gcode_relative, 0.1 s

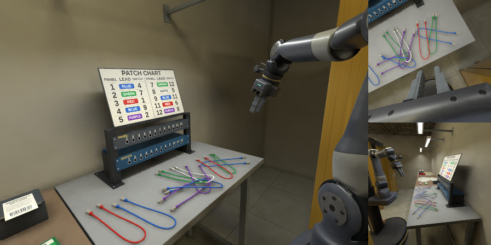R 417 -169 1176, 42 0 -91, -1 -100 -1, 23. Base. Camera 2 498 1298, 78 -58 -22, -60 -80 -3

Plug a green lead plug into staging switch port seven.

G91 G1 X0.4 Y-0.1 Z-0.2
M100 (base) 20.7 -13.4 1.6
